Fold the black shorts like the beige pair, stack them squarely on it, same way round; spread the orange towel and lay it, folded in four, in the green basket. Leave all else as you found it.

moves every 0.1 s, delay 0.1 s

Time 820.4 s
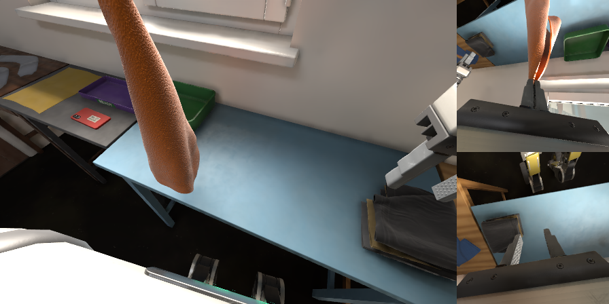C552 R562553275500600500405500532044e624507238 L469504308549579536440500580002e388508284 E514552

L505513504
L507516505
L507517505
L508518506
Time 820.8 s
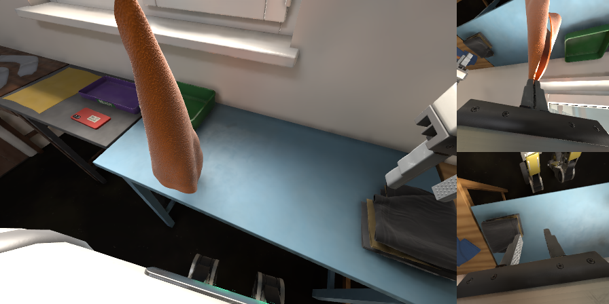C552 R562553275500600500405500532044e624507238 L471510310549580536440500580002e387509284 E514552

L509518507
L510518508
L511518508
L513518509
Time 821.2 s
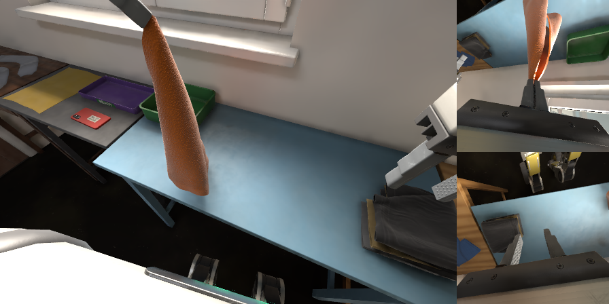C552 R562553275500600500405500532044e624507238 L476518313549580536440500580002e388512286 E514552

L515518510
L516519512
L517519513
L518519513e509499510
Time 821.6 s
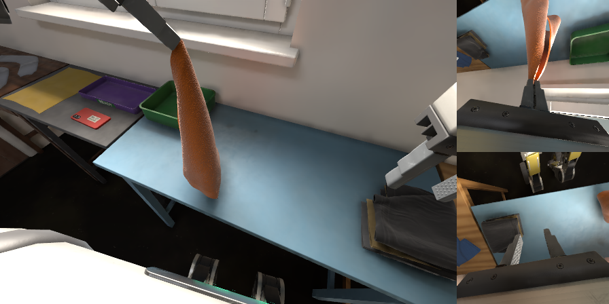C552 R562553275500600500405500532044e624507238 L481525318549580536440500580002e390513289 E514552

L518519513
L518519513
L519520514
L519520514
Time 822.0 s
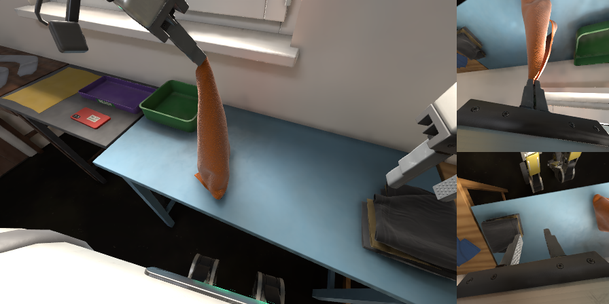C552 R562553275500600500405500532044e624507238 L489534323549580536440500580002e394513294 E514552

L519520514
L519520514
L519519514
L519519514
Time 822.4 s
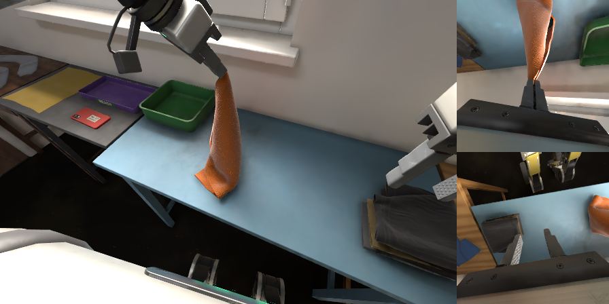C552 R562553275500600500405500532044e624507238 L498542330549580536440500580002e400515300 E514552

L519518514
L519519514
L519518514
L519517514
